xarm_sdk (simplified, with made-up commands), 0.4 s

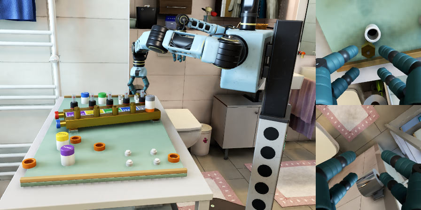R 473 -310 187, 0 0 -100, -1 100 0, 34, tips 18 -25 131, 19 25 131, -19 25 131, -19 -24 131. L 561 10 46, 0 1 -100, 92 40 0, 27, tips 19 21 131, 19 -22 131, -19 -21 131, -19 22 131. Base. Camera -156 1220 432, 42 -85 -31, -89 -46 4
right.set_servo_cartesian([473.2, -309.9, 187.5, 179.9, 0.2, -179.5])
right.set_gripper_position(257)
right.move_thumb(18.3, -24.7, 130.7)
right.move_index(18.6, 25.2, 131.2)
right.move_middle(-18.6, 24.6, 130.9)
right.move_ring(-18.6, -24.5, 130.9)
left.set_servo_cartesian([560.8, 9.7, 45.6, 179.9, -0.4, 113.7])
left.set_gripper_position(203)
left.move_thumb(18.9, 21.2, 130.9)
left.move_index(18.6, -21.7, 131.1)
left.move_middle(-18.6, -21.2, 131.0)
left.move_ring(-18.6, 21.5, 131.1)
base.move(0.0, 0.0, 0.0)

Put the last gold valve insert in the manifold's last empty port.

right.set_servo_cartesian([473.2, -310.0, 187.4, 179.9, 0.2, -179.5])
right.set_gripper_position(254)
right.move_thumb(18.4, -25.0, 130.7)
right.move_index(18.6, 24.9, 131.1)
right.move_middle(-18.6, 24.5, 131.0)
right.move_ring(-18.6, -24.3, 131.0)
left.set_servo_cartesian([561.3, 9.1, 44.9, 179.9, -0.4, 113.7])
left.set_gripper_position(106)
left.move_thumb(18.9, 14.6, 130.9)
left.move_index(18.6, -13.8, 131.1)
left.move_middle(-18.6, -14.3, 131.0)
left.move_ring(-18.6, 13.7, 131.2)
base.move(0.0, 0.1, 0.0)
